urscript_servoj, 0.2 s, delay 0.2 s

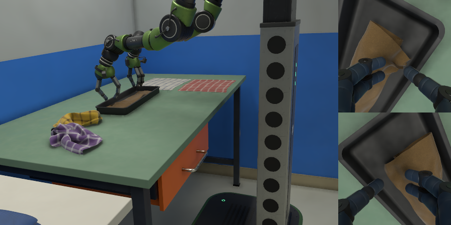R joints -11 22 62 -21 -57 -140, 626 -137 866, -11 5 -99, -92 36 12, 30, tips 0 -24 145, 12 23 147, -12 23 146. L joints -12 19 67 -24 -61 -133, 604 137 864, -10 -5 -99, 88 46 -11, 26, tips 0 22 145, 12 -21 147, -12 -21 147. Torso joints 762. Base. Camera -269 1350 1204, 41 -87 -28, -91 -42 -5
servoj([-0.1947, 0.3796, 1.0888, -0.3587, -0.9881, -2.4464]) # right
rq_move(194) # right
set_thumb([0.000, -0.024, 0.145]) # right
set_index([0.012, 0.023, 0.147]) # right
set_middle([-0.012, 0.023, 0.146]) # right
servoj([-0.2159, 0.3236, 1.1675, -0.4210, -1.0603, -2.3186]) # left
rq_move(203) # left
set_thumb([0.000, 0.022, 0.145]) # left
set_index([0.012, -0.021, 0.147]) # left
set_middle([-0.012, -0.021, 0.147]) # left
set_torso([0.762])
set_base([0.000, 0.000, 0.0000])

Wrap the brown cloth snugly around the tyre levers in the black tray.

servoj([-0.2429, 0.4069, 1.0249, -0.5506, -1.0787, -2.0920]) # right
set_index([0.012, 0.022, 0.146]) # right
set_middle([-0.012, 0.023, 0.147]) # right
servoj([-0.2604, 0.3696, 1.0775, -0.5990, -1.1801, -1.9517]) # left
rq_move(201) # left
set_thumb([0.000, 0.023, 0.146]) # left
set_index([0.012, -0.022, 0.147]) # left
